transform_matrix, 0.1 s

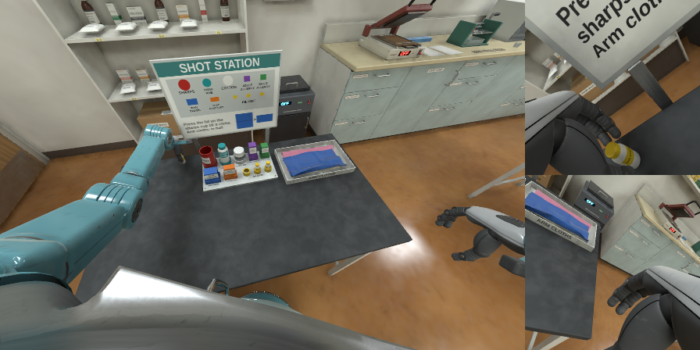R 357 -377 203, 0 0 -100, 100 -1 0, 62, tips 15 8 124, 21 86 125, 4 85 125. L 597 506 40, -1 1 -100, -81 -58 0, 37, tips 15 -21 124, 21 -73 125, 4 -73 125. Base. Camera 125 17 609, 61 14 -78, 22 -98 0
right matrix: 0.006 1.000 0.002 0.357 1.000 -0.006 -0.003 -0.377 -0.003 0.002 -1.000 0.203; gripper: 0.062; thumb: 0.015 0.008 0.124; index: 0.021 0.086 0.125; middle: 0.004 0.085 0.125
left matrix: 0.583 -0.812 -0.005 0.597 -0.812 -0.583 0.005 0.506 -0.007 0.001 -1.000 0.040; gripper: 0.037; thumb: 0.015 -0.021 0.124; index: 0.021 -0.073 0.125; middle: 0.004 -0.073 0.125
base: 0.000 0.000 0.000

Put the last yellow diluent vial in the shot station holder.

right matrix: 0.006 1.000 0.002 0.357 1.000 -0.006 -0.003 -0.376 -0.003 0.002 -1.000 0.203; gripper: 0.063; index: 0.021 0.085 0.125; middle: 0.004 0.085 0.126
left gripper: 0.032; thumb: 0.015 -0.024 0.124; index: 0.021 -0.069 0.125; middle: 0.004 -0.070 0.125
